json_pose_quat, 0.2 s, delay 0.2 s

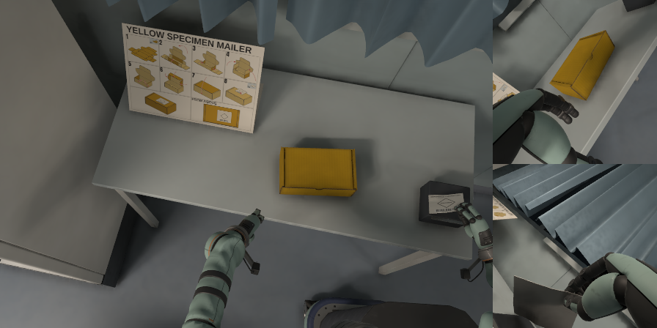R 431 -109 946, 77 30 -56, 50 27 83, 0, tips 11 38 102, 17 45 104, 3 46 104. L 340 448 926, -1 -6 -100, -92 40 -2, 60, tips 12 -3 105, 18 -75 105, 3 -76 105. Base. Camera 110 453 2070, 35 2 -94, 6 -100 0
{"right": {"position": [0.431, -0.109, 0.946], "rotation": [0.280, 0.474, 0.745, 0.377], "gripper": 0.000, "thumb": [0.011, 0.038, 0.102], "index": [0.017, 0.045, 0.104], "middle": [0.003, 0.046, 0.104]}, "left": {"position": [0.340, 0.448, 0.926], "rotation": [0.021, 0.546, -0.837, 0.024], "gripper": 0.060, "thumb": [0.012, -0.003, 0.105], "index": [0.018, -0.075, 0.105], "middle": [0.003, -0.076, 0.105]}, "base": [0.000, 0.000, 0.000]}

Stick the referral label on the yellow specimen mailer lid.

{"right": {"position": [0.440, -0.101, 0.961], "thumb": [0.017, 0.056, 0.093], "index": [0.017, 0.032, 0.098], "middle": [0.004, 0.037, 0.099]}, "left": {"thumb": [0.013, -0.003, 0.104], "index": [0.018, -0.075, 0.106]}}
